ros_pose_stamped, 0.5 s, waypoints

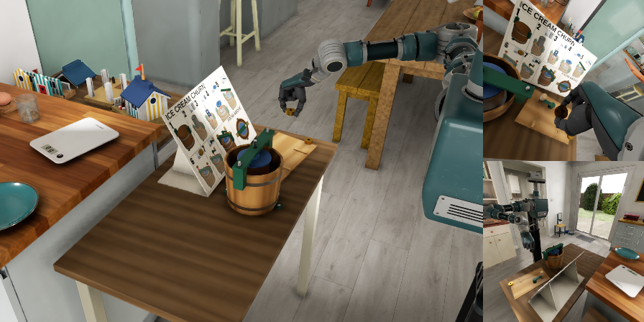R 510 -396 225, 1 0 -100, 97 -22 0, 13, tips 15 28 124, 15 67 126, 6 45 63, -10 42 56, -22 41 51. Base. Camera 136 805 890, 34 -75 -56, -91 -42 2
pose: {position: {x: 0.5102, y: -0.3956, z: 0.2246}, orientation: {x: 0.782, y: 0.624, z: 0.002, w: 0.001}}
gripper: {position: 0.0127}
thumb: {thumb_x: 0.0154, thumb_y: 0.0283, thumb_z: 0.1242}
index: {index_x: 0.0150, index_y: 0.0669, index_z: 0.1256}
middle: {middle_x: 0.0063, middle_y: 0.0451, middle_z: 0.0627}
ring: {ring_x: -0.0100, ring_y: 0.0423, ring_z: 0.0562}
little: {little_x: -0.0217, little_y: 0.0413, little_z: 0.0511}
base: {forward: 0.0000, left: 0.0000, turn_left: 0.000}

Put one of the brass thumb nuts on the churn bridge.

pose: {position: {x: 0.5401, y: -0.2009, z: 0.2438}, orientation: {x: 0.672, y: 0.740, z: 0.002, w: -0.002}}
gripper: {position: 0.0000}
thumb: {thumb_x: 0.0162, thumb_y: 0.0427, thumb_z: 0.1205}
index: {index_x: 0.0171, index_y: 0.0524, index_z: 0.1218}
middle: {middle_x: 0.0063, middle_y: 0.0444, middle_z: 0.0625}
ring: {ring_x: -0.0104, ring_y: 0.0418, ring_z: 0.0567}
little: {little_x: -0.0212, little_y: 0.0408, little_z: 0.0514}
base: {forward: 0.0000, left: 0.0001, turn_left: 0.000}
